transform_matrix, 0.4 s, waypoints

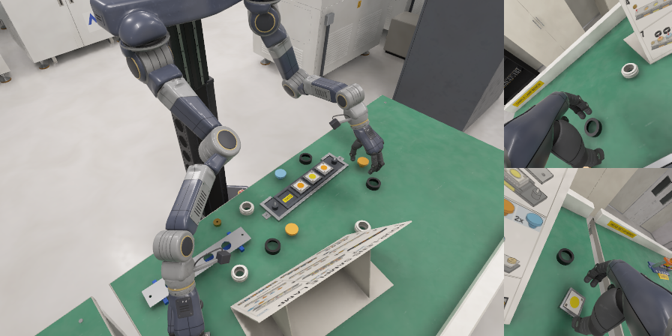R 597 -483 81, 0 0 -100, 86 -51 0, 60, tips 15 9 125, 24 84 125, 6 84 125, -10 40 66, -22 39 60. L 540 243 101, -1 0 -100, -100 1 1, 61, tips 15 -9 124, 24 -85 125, 6 -85 126, -10 -40 66, -21 -40 59. Base. Camera 891 -544 906, -53 45 -72, 66 75 -3
right matrix: 0.506 0.862 -0.003 0.597 0.862 -0.506 -0.001 -0.483 -0.003 -0.002 -1.000 0.081; gripper: 0.060; thumb: 0.015 0.009 0.125; index: 0.024 0.084 0.125; middle: 0.006 0.084 0.125; ring: -0.010 0.040 0.066; little: -0.022 0.039 0.060
left matrix: -0.007 -1.000 -0.008 0.540 -1.000 0.007 -0.004 0.243 0.004 0.008 -1.000 0.101; gripper: 0.061; thumb: 0.015 -0.009 0.124; index: 0.024 -0.085 0.125; middle: 0.006 -0.085 0.126; ring: -0.010 -0.040 0.066; little: -0.021 -0.040 0.059
base: 0.000 0.000 0.000

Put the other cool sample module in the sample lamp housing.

right matrix: 0.548 0.836 -0.002 0.599 0.836 -0.548 -0.003 -0.492 -0.003 -0.001 -1.000 0.059; gripper: 0.061; index: 0.024 0.085 0.125; middle: 0.006 0.085 0.125; ring: -0.010 0.041 0.066; little: -0.021 0.039 0.060
left matrix: -0.007 -1.000 -0.005 0.540 -1.000 0.007 -0.003 0.243 0.003 0.005 -1.000 0.101; index: 0.024 -0.084 0.125; middle: 0.006 -0.085 0.125
